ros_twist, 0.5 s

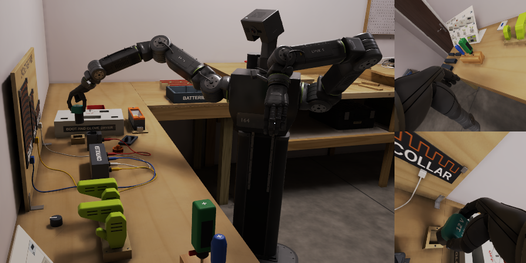R 109 -814 164, -1 1 -100, 2 -100 -1, 45, tips 13 10 105, 19 67 105, 5 67 105, -9 36 47, -18 35 43. L 542 51 302, 0 0 -100, -100 0 0, 81, tips 13 10 103, 18 -89 104, 3 -90 105, -11 -90 102, -24 -88 86. Base. Camera 1647 107 628, -93 -22 -31, -25 97 3

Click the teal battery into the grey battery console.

right_twist: {linear: {x: 0.030, y: 0.058, z: 0.009}, angular: {x: 0.00, y: 0.01, z: -0.70}}
right_gripper: {position: 0.030}
right_thumb: {thumb_x: 0.000, thumb_y: 0.000, thumb_z: 0.000}
right_index: {index_x: 0.000, index_y: 0.000, index_z: 0.000}
right_middle: {middle_x: 0.000, middle_y: 0.000, middle_z: 0.000}
right_ring: {ring_x: 0.000, ring_y: 0.000, ring_z: 0.000}
right_little: {little_x: 0.000, little_y: 0.000, little_z: 0.000}
left_twist: {linear: {x: 0.000, y: 0.000, z: 0.000}, angular: {x: 0.00, y: 0.00, z: 0.00}}
left_gripper: {position: 0.081}
left_thumb: {thumb_x: 0.000, thumb_y: 0.000, thumb_z: 0.000}
left_index: {index_x: 0.000, index_y: 0.000, index_z: 0.000}
left_middle: {middle_x: 0.000, middle_y: 0.000, middle_z: 0.000}
left_ring: {ring_x: 0.000, ring_y: 0.000, ring_z: 0.000}
left_little: {little_x: 0.000, little_y: 0.000, little_z: 0.000}
cmd_vel: {linear: {x: 0.000, y: 0.000}, angular: {z: 0.000}}
